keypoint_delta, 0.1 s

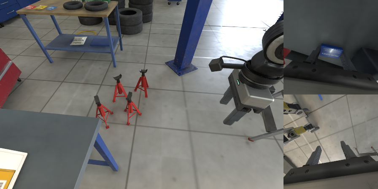R 249 316 213, 0 100 0, 25 0 97, 63. L -766 481 -17, -28 96 -4, 13 0 -99, 64. Base. Head 0 49. Camera 498, 0 75 66, 100 0 0

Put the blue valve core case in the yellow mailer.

L499474500501500505502500496
